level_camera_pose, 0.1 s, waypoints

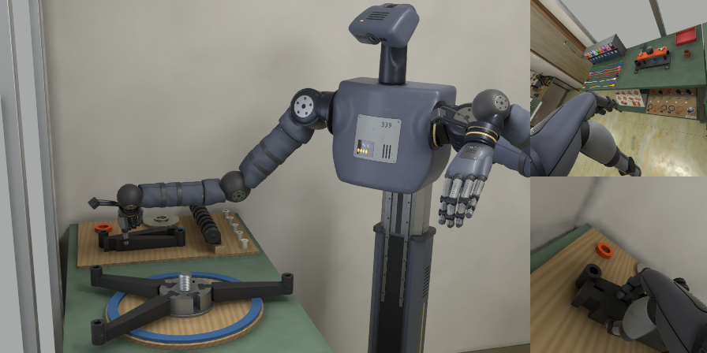R -422 745 1959, -4 98 18, -20 -18 96, 24, tips 15 20 125, 14 74 126, 6 44 75, -10 40 66, -21 39 60. L 382 412 1251, 0 100 0, 57 0 82, 96, tips 15 12 123, 21 -106 124, 4 -106 125, -13 -107 122, -28 -104 102. Base. Camera 796, 0 27 96, 100 -2 0
R395686740496598518480482596024t500500500i500500500m500500500r500500500l500500500 L596603563500600500557500582096t500500500i500500500m500500500r500500500l500500500 B500500500

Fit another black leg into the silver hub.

R395687739496598517479483596008t500501500i500489500m500500499l500500499 L596603562500600500557500582096
